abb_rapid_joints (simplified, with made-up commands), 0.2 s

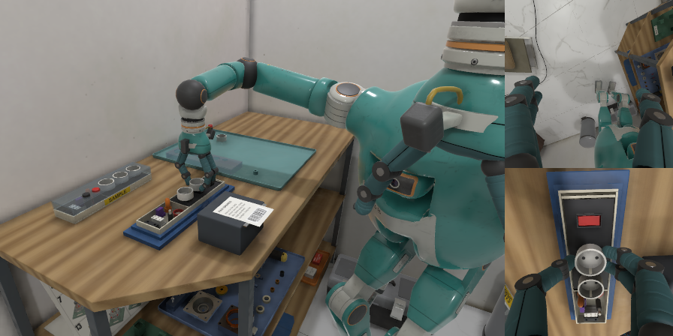R joints 103 92 -71 106 100 -86 -83, 496 -351 60, 0 0 -100, -53 85 0, 33, tips 0 -25 145, 12 25 146, -12 25 147. L joints 156 75 -102 83 -59 103 -51, 522 263 288, 0 0 -100, 0 -100 0, 126, tips 0 75 145, 12 -74 147, -12 -74 147. Torso joints 355. Base. Camera 783 371 462, -49 -76 -42, -85 53 3
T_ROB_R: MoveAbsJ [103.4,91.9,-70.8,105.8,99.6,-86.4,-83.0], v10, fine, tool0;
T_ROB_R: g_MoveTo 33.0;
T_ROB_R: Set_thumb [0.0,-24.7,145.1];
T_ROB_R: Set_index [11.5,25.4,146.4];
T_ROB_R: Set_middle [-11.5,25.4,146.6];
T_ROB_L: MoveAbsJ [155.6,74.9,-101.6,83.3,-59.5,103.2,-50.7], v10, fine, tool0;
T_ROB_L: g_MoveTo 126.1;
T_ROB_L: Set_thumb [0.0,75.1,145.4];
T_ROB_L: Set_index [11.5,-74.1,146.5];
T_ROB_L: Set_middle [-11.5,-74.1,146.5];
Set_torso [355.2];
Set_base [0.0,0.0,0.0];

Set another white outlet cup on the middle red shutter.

T_ROB_R: MoveAbsJ [103.1,91.9,-70.9,105.8,99.4,-86.1,-83.0], v20, fine, tool0;
T_ROB_R: g_MoveTo 18.0;
T_ROB_R: Set_thumb [0.0,-12.5,141.1];
T_ROB_R: Set_index [11.5,14.7,143.5];
T_ROB_R: Set_middle [-11.5,13.7,143.6];
Set_base [-0.1,0.2,0.0];
